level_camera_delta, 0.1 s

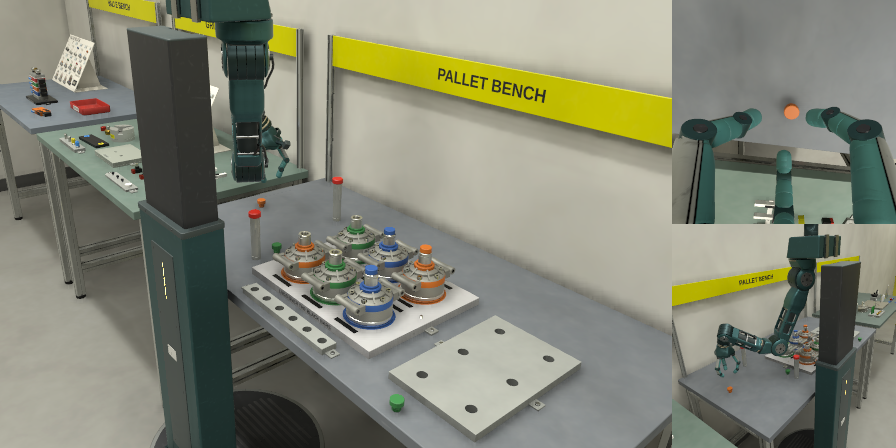R -206 669 1854, -1 100 0, -95 0 -30, 56, tips 0 -36 153, 31 18 152, -31 18 152. Base. Camera 764, 1 41 91, 100 -2 0

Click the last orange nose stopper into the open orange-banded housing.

R481529504501506500500t500500500i500500500m500499500 B500500500
